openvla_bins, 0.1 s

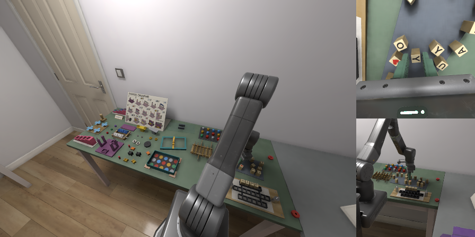R 407 280 800, 0 80 60, -6 -60 80, 27. Base. Camera 751, 0 -80 -60

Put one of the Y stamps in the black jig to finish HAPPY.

128 129 128 128 128 128 62 128 128 128
